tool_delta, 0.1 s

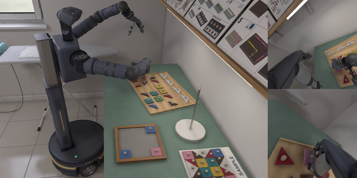R 99 886 1512, 0 100 5, 4 -5 100, 2, tips 18 33 106, 19 58 108, 6 43 68, -10 40 61, -21 40 55. L 29 523 1548, 0 100 0, -87 0 -50, 96, tips 15 12 123, 21 -106 124, 4 -106 125, -13 -107 122, -28 -104 102. Base. Camera 1740, 1 56 83, 100 -2 0

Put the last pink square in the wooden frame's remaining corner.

R505477484500500500498t500505498i501495497m500500497r500500498l500500498 L500500499 B500500500
